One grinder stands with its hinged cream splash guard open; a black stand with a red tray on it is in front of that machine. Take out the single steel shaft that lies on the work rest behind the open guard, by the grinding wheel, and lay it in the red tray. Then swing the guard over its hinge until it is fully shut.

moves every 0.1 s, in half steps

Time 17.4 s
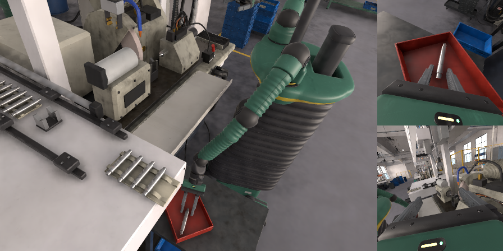C544 R579627640424507435435498576110e668573635 L531785386483573434403500525040e581667438

hold
hold
L503472512500502500500
L507444525500504500460
L509422540498512501500
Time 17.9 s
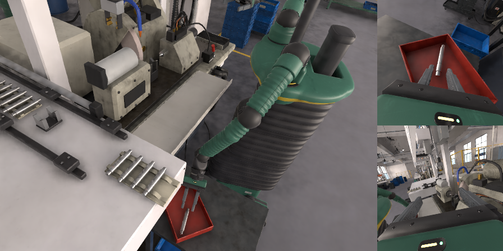C544 R579627640424507435435498576110e668573635 L531778390481573434404500527031e580661431

L513412553496522502500
L513418562497532503500
L513436562497536503500
L508454558496538502500e517470470
L507464554495540502500e522486477
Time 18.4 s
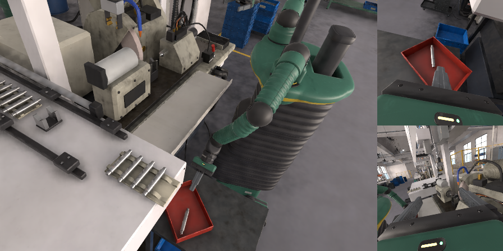C544 R579627640424507435435498576110e668573635 L534761406461571441416499554000e582644417

L504472553495540504500
L503476551495540504500
L500476553495540504500
L496474554496540506500
L492474556496540506500
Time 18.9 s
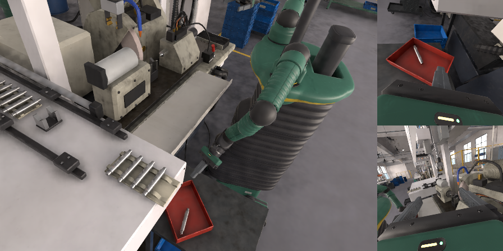C544 R579627640424507435435498576110e668573635 L534755420439567456441499581000e583640415

L489474558496540506500
L479470560496540506500
L467466563496540506500
L449458567496538506500
L437454570499534507500e460466518
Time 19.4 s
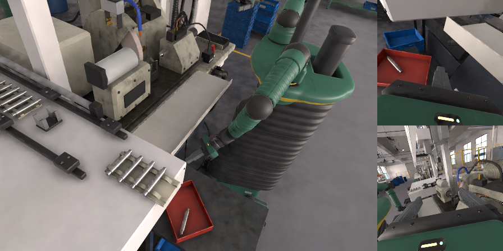C544 R579626640424507435435498576110e668573635 L525746437424562478472500596000e578635416

L439458558499524507500
L453468541499514503500
L471480519
L491490504501502502500
hold
